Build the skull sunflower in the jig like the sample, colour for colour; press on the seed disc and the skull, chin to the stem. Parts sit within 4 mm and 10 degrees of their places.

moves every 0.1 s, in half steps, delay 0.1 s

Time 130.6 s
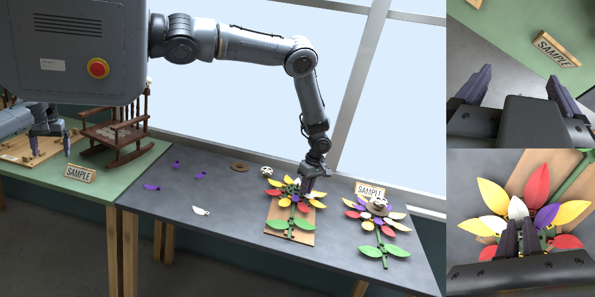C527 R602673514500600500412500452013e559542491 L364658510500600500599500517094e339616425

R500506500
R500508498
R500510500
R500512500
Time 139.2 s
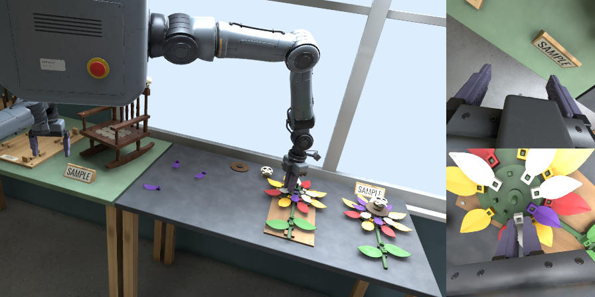C527 R587673519500600500548500412013e560538490 L364658510500600500599500517094e339616425

R498512500
R500510500
hold
R500502500
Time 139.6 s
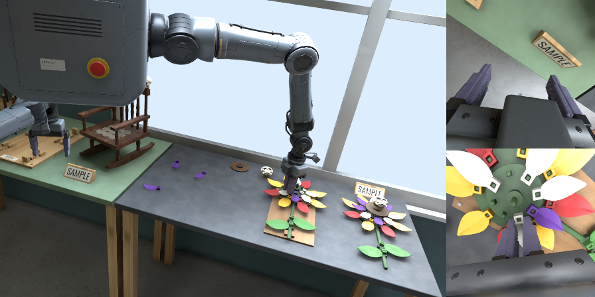C527 R587676518500600500548500412013e559540491 L364658510500600500599500517094e339616425

hold
hold
R500502500500500500510
R500502500500500500506
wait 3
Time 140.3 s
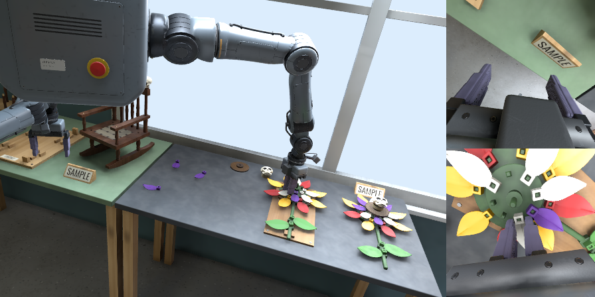C527 R587676518500600500548500412019e559540491 L364658510500600500599500517094e339616425

hold
R498492500
R496478500
R483472508500498500500
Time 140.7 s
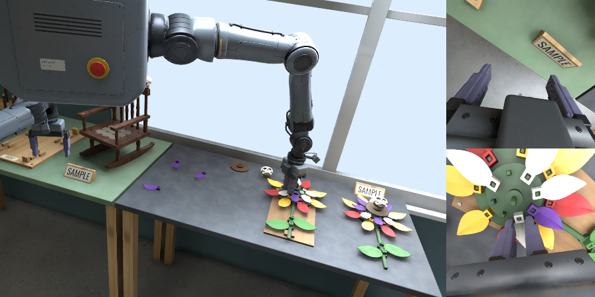C527 R586675518500600500548500412019e560540490 L364658510500600500599500517094e339616425

R453476517500494500500
R424484526500490500508
R407490531500486500500
R399494536500484500500
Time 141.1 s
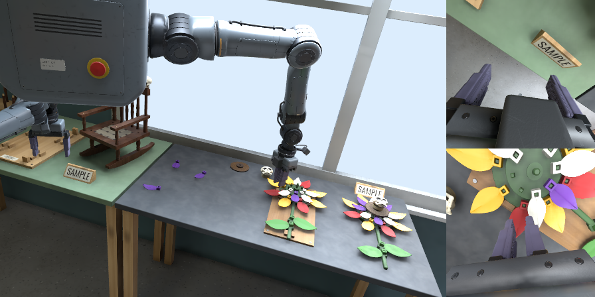C527 R574670523500600501553500415019e560534488 L364658510500600500599500517094e339616425

R397498536498484500500
R397500536498484502500
R397502536500482502500
R397506536500482500500
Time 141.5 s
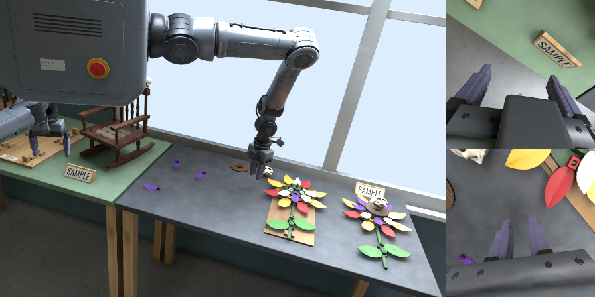C527 R551669531500600500563500423027e560536490 L364658510500600500599500517094e339616425

R397508534500484500500
R397510534500484500500
R399512536500484500500
R399516536500484500500
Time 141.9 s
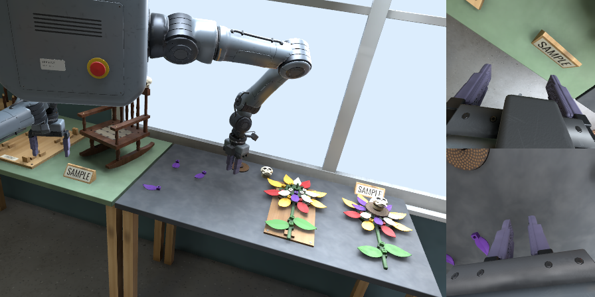C527 R528671539500600500573500432027e558545496 L364658510500600500599500517094e339616425

R399520534500484500500e473558553
R407522531500486500500
R422524528500490500500
R447528517
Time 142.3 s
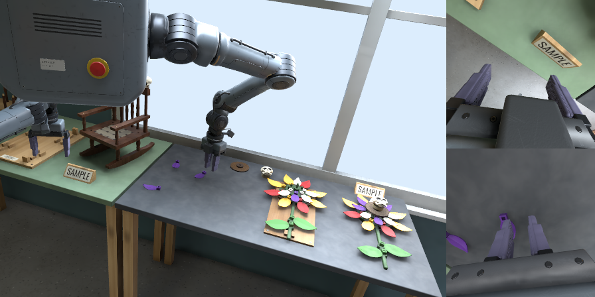C527 R507676546500600500580500440027e552558507 L364658511500600500599500517094e339616425

R471526511500498500500
R488518503
R496508500
hold
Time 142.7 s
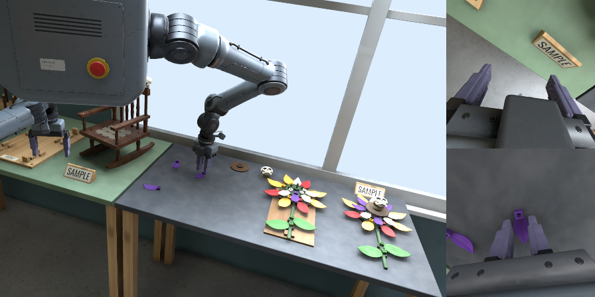C527 R501680548500600500581500441027e548565512 L364658510500600500599500517094e339616425

hold
R500508500
R502518502500502500500
R500520500
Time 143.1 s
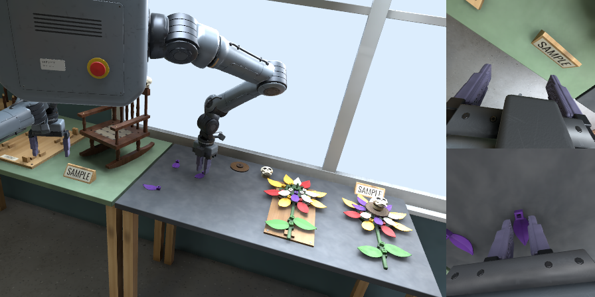C527 R501682548500600500581500441027e548565513 L364658510500600500599500517094e339616425

R500516500
hold
hold
R500500500500500500483
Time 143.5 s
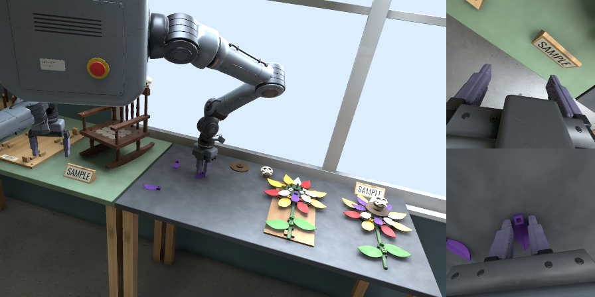C527 R501685548500600500581500441027e547567513 L364658510500600500599500517094e339616425

hold
hold
hold
hold
R500500500500500500496
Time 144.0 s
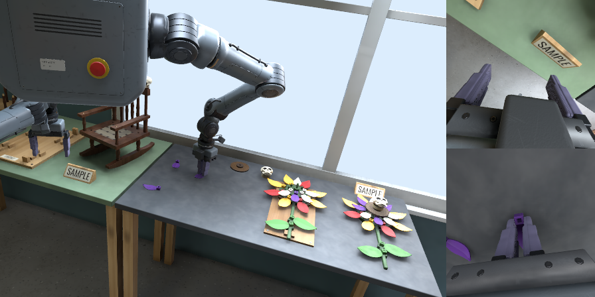C527 R501685548500600500581500441013e547567513 L364658510500600500599500517094e339616425

R500498500500500500496
R506488499500500500504
R516478496500502500500
R537474490500512500500
R555476487500522502500
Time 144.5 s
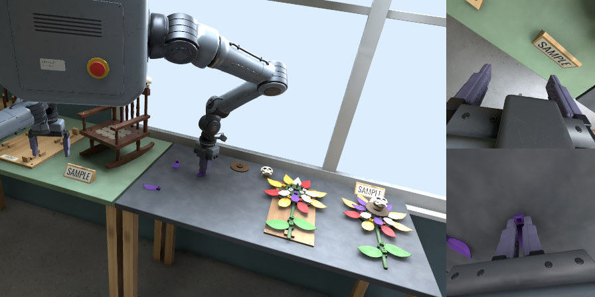C527 R504681548500600500579500439013e548565512 L364658511500600500599500517094e339616425

R572478481500530502500
R582478478500536500500
R586480479500538500500
R586482479500538500500
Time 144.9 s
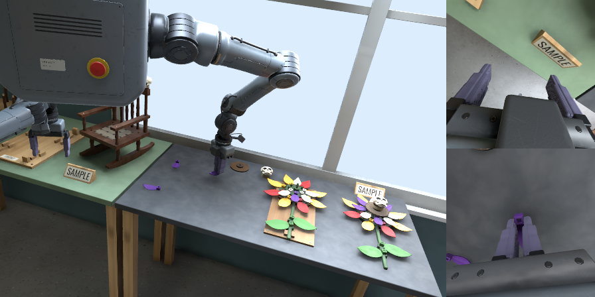C527 R520676544500600500562500422013e554555504 L364658510500600500599500517094e339616425

R586484477500538500500
R586486477500538500500
R586488479500538500500
R586488477500538500500
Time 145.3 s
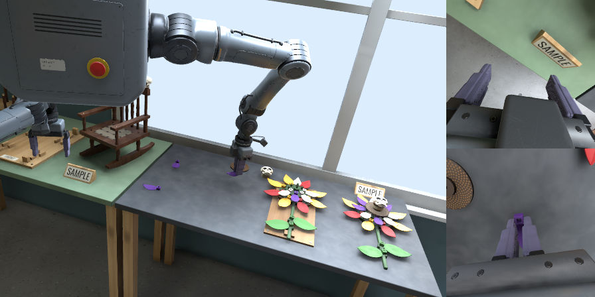C527 R540673539500600500537501407013e558545496 L364658510500600500599500517094e339616425

R586490477500536500500
R586492477500536500500
R586492479500538500500
R586492479500538498500
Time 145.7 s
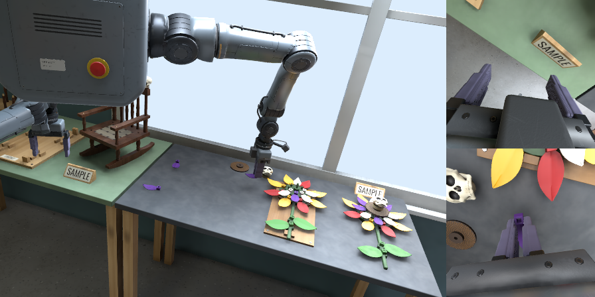C527 R559671534499600501508501400013e559539492 L364658510500600500599500517094e339616425

R586496477500538498500
R582500478500536500500
R574502481500530500500
R561504486500522500500
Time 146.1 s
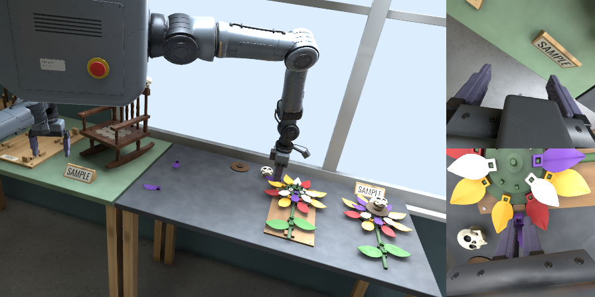C527 R578670529500600500480500402013e560537491 L364658510500600500599500517094e339616425

R541510490500512500500
R525514493
hold
R502502500
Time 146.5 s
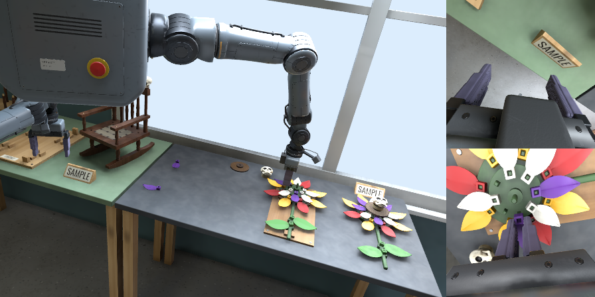C527 R586672527500600500472500404013e559540492 L364658510500600500599500517094e339616425

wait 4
R500502500
R500504500500498500500
R500506498
R500508498
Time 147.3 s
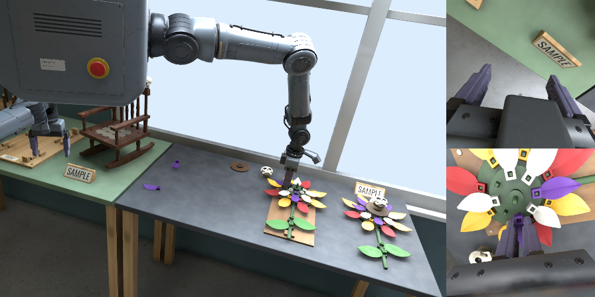C527 R586673527500600500473500404013e559540492 L364658510500600500599500517094e339616425

R500508500
R500510500
R500510500
R500510500
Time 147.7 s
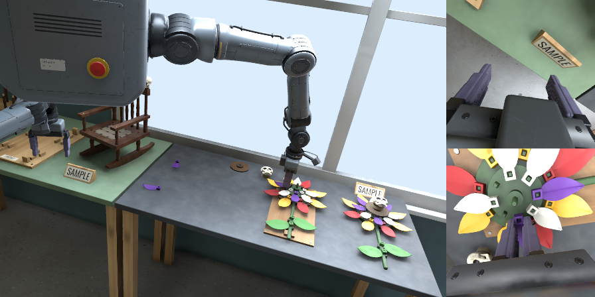C527 R586675527500600500473500404013e559542493 L364658510500600500599500517094e339616425

R500506500
hold
hold
R500502500500500500510
R500502500500500500506
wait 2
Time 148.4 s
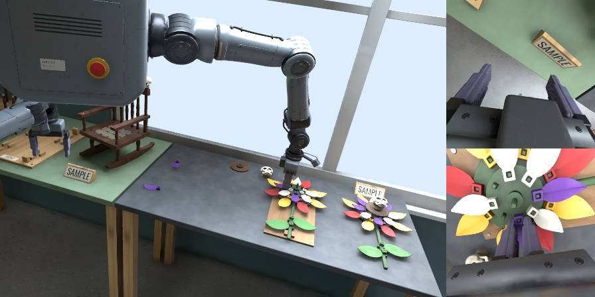C527 R586676527500600500473500404013e559543493 L364658510500600500599500517094e339616425

hold
R500500500
R500492500
R500480500
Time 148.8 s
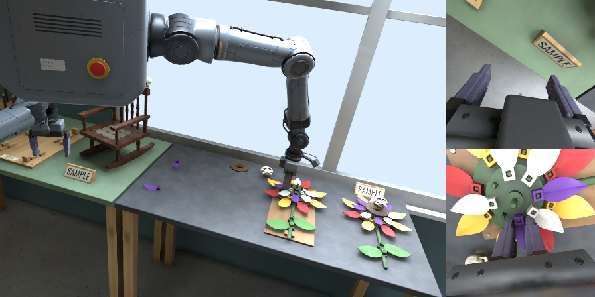C527 R586676527500600500473500404019e559543493 L364658510500600500599500517094e339616425

R484472500
R455472496500498500500
R429478493500496500508
R411486491e504474478
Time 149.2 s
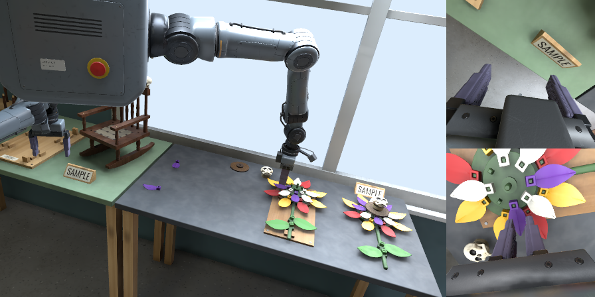C527 R579670526500600500474500403019e559537491 L364658510500600500599500517094e339616425

R402492490500496500500e501484486
R399496490e500490496
R398500488498496502500e500498500
R399500492500496502500e500508502
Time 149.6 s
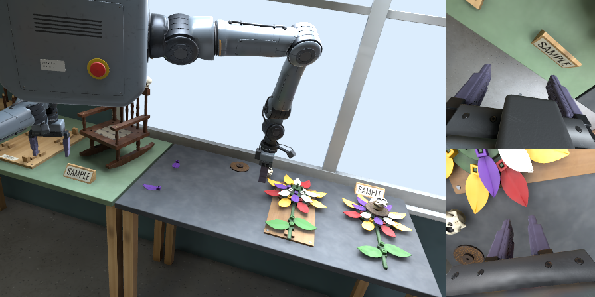C527 R558669524500600500477500403027e560533488 L364658510500600500599500517094e339616425

R401502492500496500500
R400504488500496500500
R399506490500496500500
R401506490
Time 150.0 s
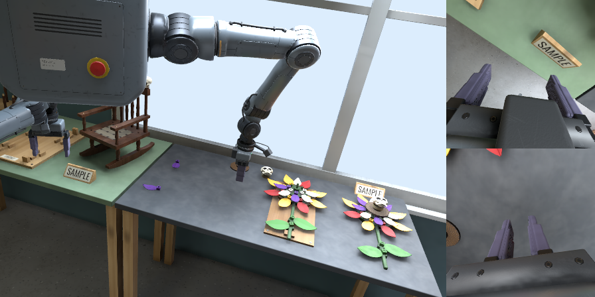C527 R535669522500600500480501402027e560535489 L364658510500600500599500517094e339616425

R401506490500496502500
R399508490500496502500
R399510490498496500500
R401510490500496500500
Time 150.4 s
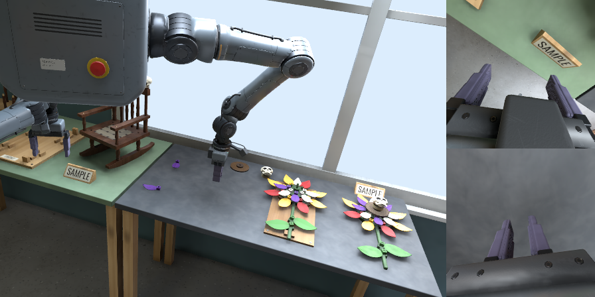C527 R513671519500600500483500402027e559543494 L364658510500600500599500517094e339616425

R401508492500496500500
R401510490500496500500
R401512490500496500500
R399514490e451580555
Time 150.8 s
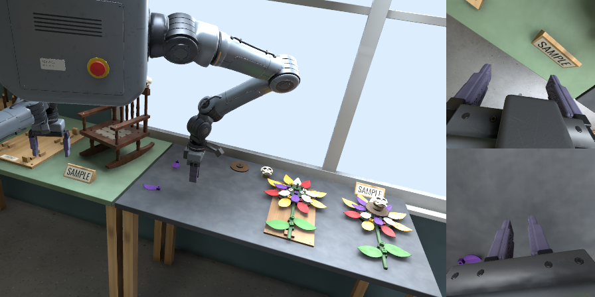C527 R490673517500600501486501401027e554558503 L364658510500600500599500517094e339616425

R401514492500496500500
R403516492500496500500
R408518489
R423520492500498500500
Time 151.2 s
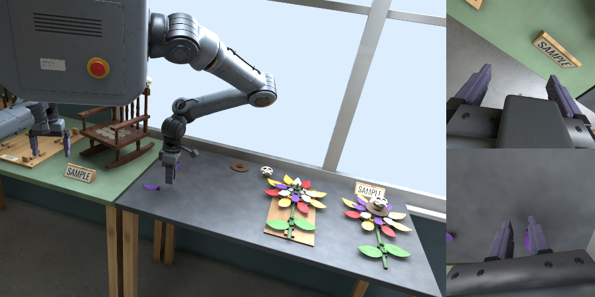C527 R468676515500600500488500401027e541576514 L364658511500600500599500517094e339616425

R445518495
R467516495
R486512497
R494506499
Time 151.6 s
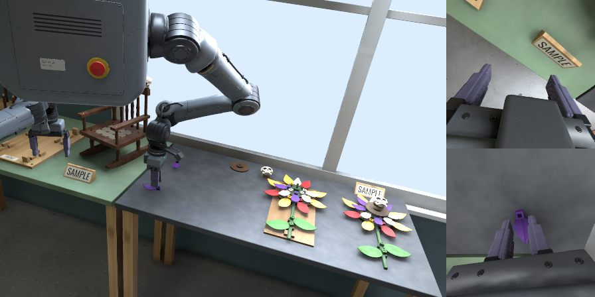C527 R457680514500600501489501401027e530587519 L364658510500600500599500517094e339616425

hold
hold
hold
R502510500
R502518502
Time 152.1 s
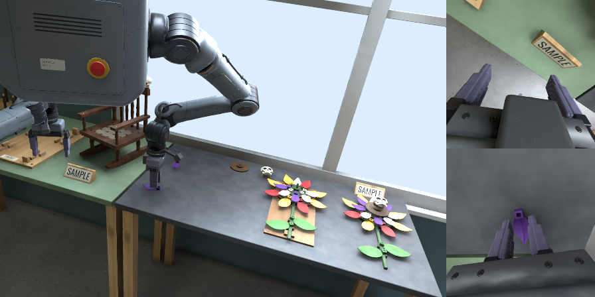C527 R457680514500600501489501401027e529588520 L364658510500600500599500517094e339616425

R502518502
R500514500
R500510498
hold
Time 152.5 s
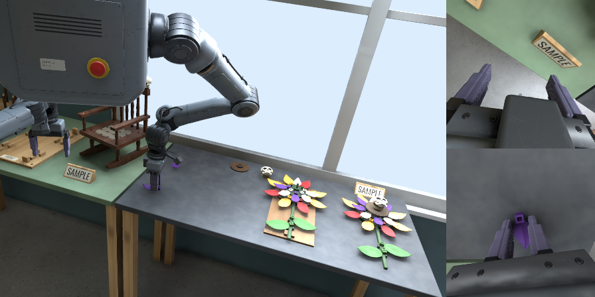C527 R457684514500600501489501401027e529589519 L364658510500600500599500517094e339616425

R500500500
R500498502500502500483
hold
R500500500
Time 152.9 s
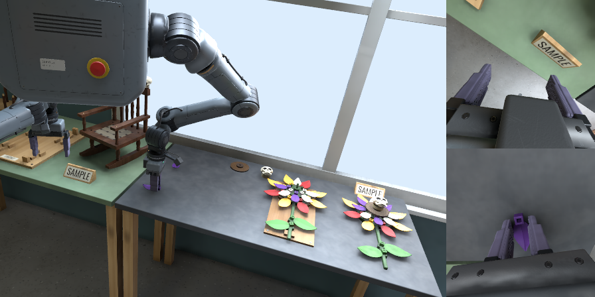C527 R457685514500600500488500401027e529589518 L364658510500600500599500517094e339616425

hold
hold
hold
R500500500500500500495
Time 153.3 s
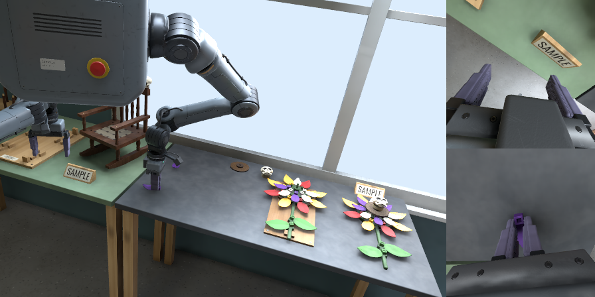C527 R457685514500600500488500401013e529589518 L364658510500600500599500517094e339616425

hold
R500498500
R506490501
R516480502
R541478506500504500500
R565478510500512500500
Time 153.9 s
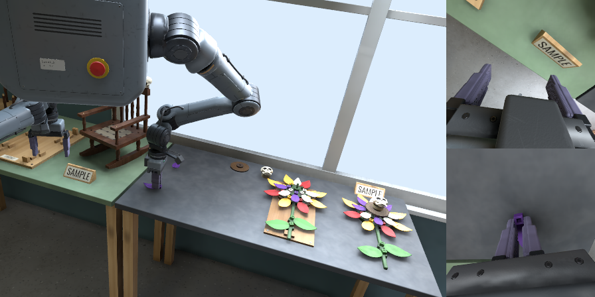C527 R459682514500600501488501401013e531587518 L364658510500600500599500517094e339616425

R586478512500518500500
R596478513500520500500
R602480514500522500500
R602482516500522500500
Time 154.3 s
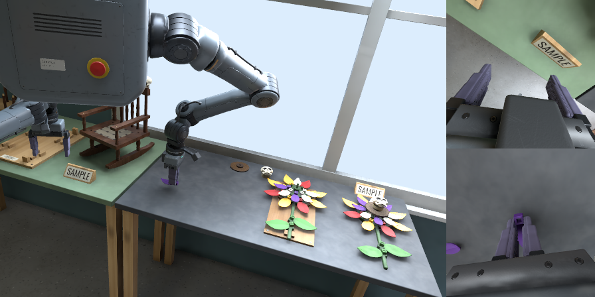C527 R477677517500600500476500403013e545573511 L364658510500600500599500517094e339616425

R602484516500522500500
R602486514500522500500
R602488514500522500500
R602488516500522500500
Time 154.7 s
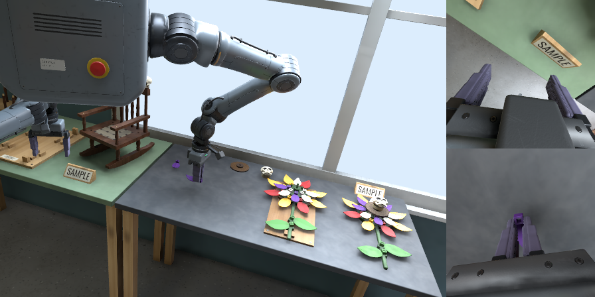C527 R499674520500600500460500408013e555556501 L364658510500600500599500517094e339616425

R602488516500522500500
R602488516500522500500
R602490514500522500500
R604492514500522500500
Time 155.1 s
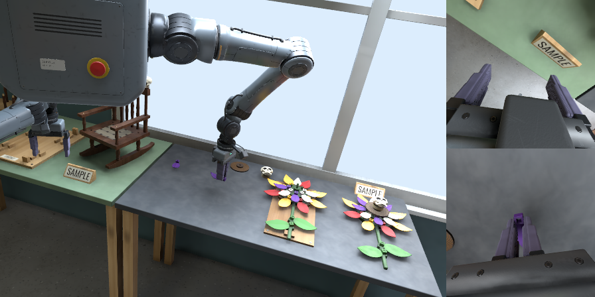C527 R522671524500600500445500417013e559542494 L364658510500600500599500517094e339616425

R604492514500524500500
R602492514500524500500
R602494516500522500500e503490488
R602494516500522498500e501500492
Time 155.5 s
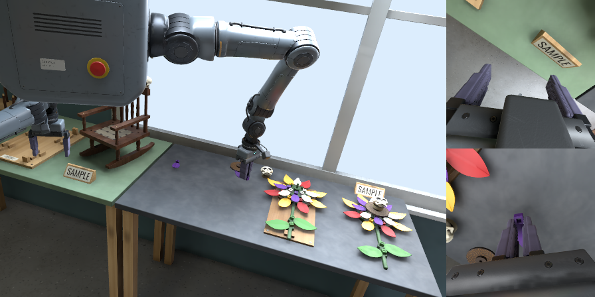C527 R546669527500600500431500428013e560535490 L364658510500600500599500517094e339616425

R602496514500522498500
R604498512500522500500
R602500516500522500500
R600504516500520500500
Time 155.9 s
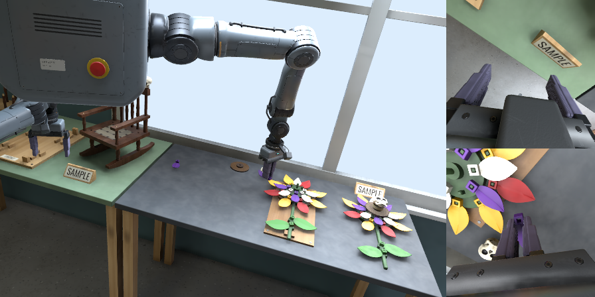C527 R569668530500600500419500441013e560536490 L364658510500600500599500517094e339616425

R586508514500516500500
R569512509500510498500
R545516506
R524516504
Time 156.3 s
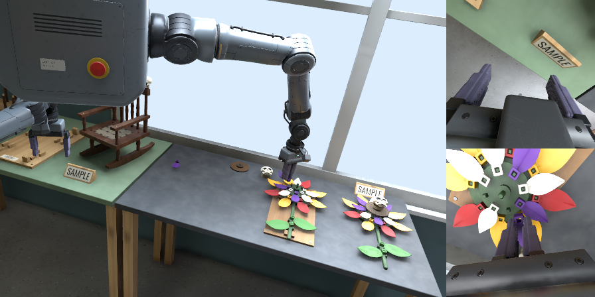C527 R588670533500600500413500451013e559542493 L364658510500600500599500517094e339616425

R510510501
R502504500
hold
hold
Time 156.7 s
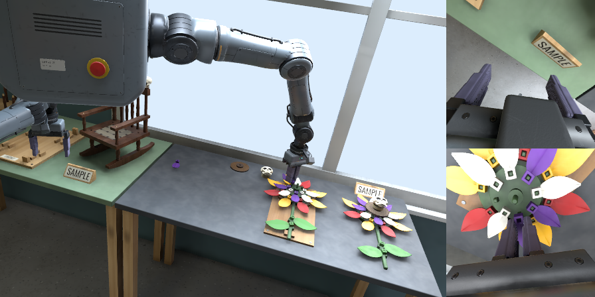C527 R591672533500600500413500451013e558545495 L364658510500600500599500517094e339616425

R500502500500502500500
R500504500500504500500
R498504500
R500506500
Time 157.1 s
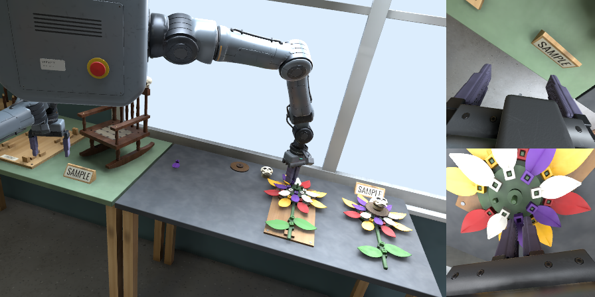C527 R591673533500600500412500453013e558546495 L364658510500600500599500517094e339616425

R500508500
R500510500
R500512500
R500510500
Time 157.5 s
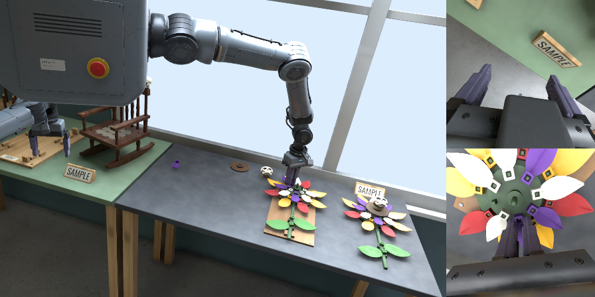C527 R591675533500600500412500453013e558547496 L364658510500600500599500517094e339616425

R500506500
hold
hold
R500500500502500500510
R500500500502500500506
